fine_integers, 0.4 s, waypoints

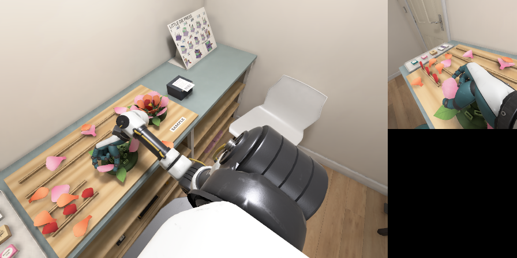R 468 -70 99, -31 62 -72, 88 48 3, 40, tips 15 9 124, 15 84 125, 6 43 72, -10 41 64, -21 40 58. Base. Head -53 53. Camera 37 -63 691, 36 -48 -80, -80 -60 0
46788,-7043,9937,-12374,-21036,-5371,3969,1476,895,12417,1491,8386,12510,628,4342,7155,-961,4082,6371,-2139,3951,5772,0,0,0,-9262,9190

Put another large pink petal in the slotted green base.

46809,-7106,9220,-12383,-21043,-5370,3657,1485,1020,12418,1491,8086,12510,627,4335,7139,-965,4087,6384,-2098,3929,5710,15,-2,-6,-9258,9186
